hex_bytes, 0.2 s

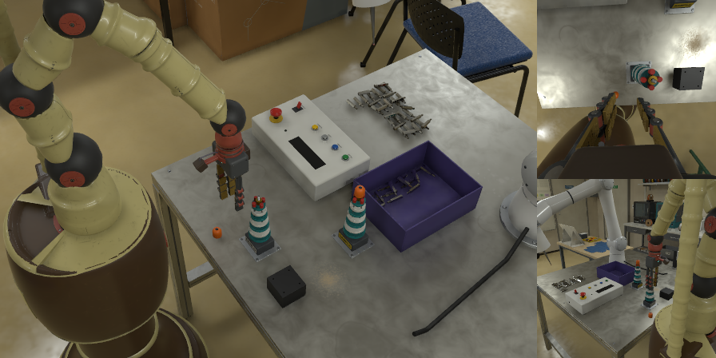R -99 1311 1114, 0 100 1, 55 1 -84, 42. Base. Camera 1498, 0 74 67, 100 1 0

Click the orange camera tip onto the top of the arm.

75772C9F37F97F48E0AE9800800800
